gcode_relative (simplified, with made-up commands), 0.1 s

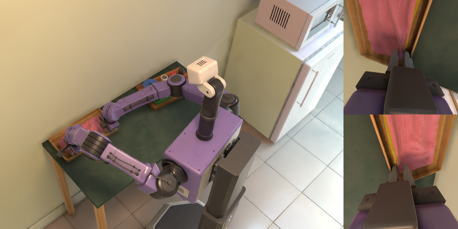R 579 12 32, 30 -6 -95, 94 -18 30, 18. L 619 212 31, 29 -6 -96, -94 19 -29, 17. Base. Camera -311 875 1672, 32 -54 -78, -81 -58 7

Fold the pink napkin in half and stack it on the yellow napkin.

T1 G91 G1 X-0.7 Y-0.4 Z6.8 A-0.2 B0.5 C0.0 S18.3
T2 G91 G1 X-1.2 Y0.6 Z5.8
